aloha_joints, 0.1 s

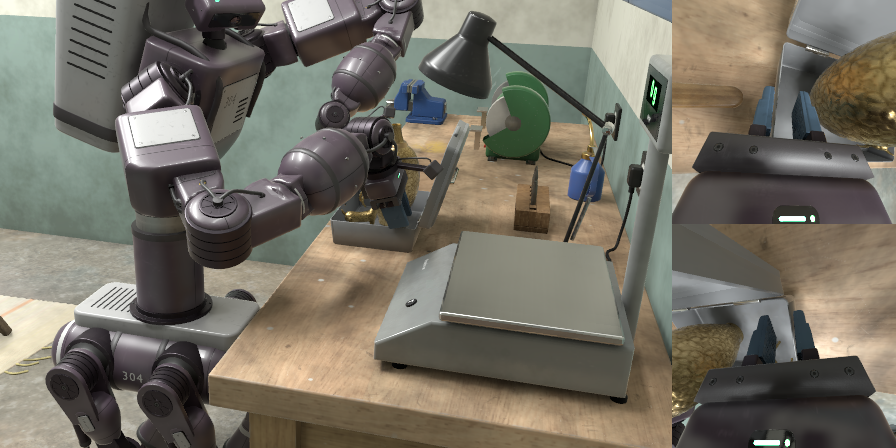R joints 57 59 -34 123 64 -85 67, 599 -173 956, 31 26 -91, 0 -96 -27, 25. L joints 125 46 -121 141 -154 80 147, 533 72 962, 78 -11 -62, 0 -99 17, 25. Torso joints 173. Camera 792 -1478 1416, -22 91 -34, 97 24 3
[2.182, 0.798, -2.111, 2.458, -2.690, 1.394, 2.564, 0.27, 1.002, 1.030, -0.593, 2.153, 1.122, -1.483, 1.163, 0.27, 0.173]

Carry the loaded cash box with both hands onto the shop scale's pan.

[2.077, 0.777, -2.099, 2.419, -2.759, 1.428, 2.548, 0.27, 0.955, 1.018, -0.619, 2.135, 1.068, -1.437, 1.147, 0.27, 0.174]
